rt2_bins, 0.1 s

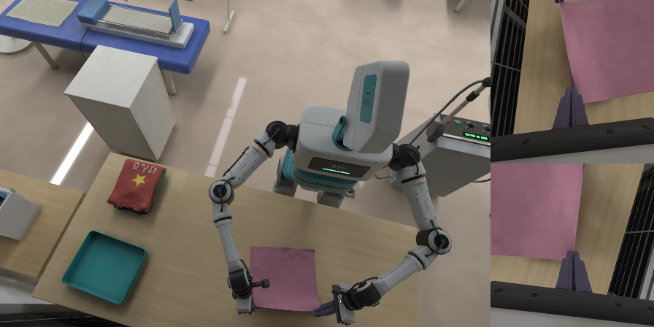R 654 -210 850, 27 27 -92, 94 11 31, 2. L 623 48 846, 32 -43 -84, -95 -12 -30, 2. Base. Camera 664 -266 2100, -45 -7 -89, -20 98 2

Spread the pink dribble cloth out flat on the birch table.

0 125 127 130 129 127 128 255 125 128 129 127 126 128 255 128 128 128
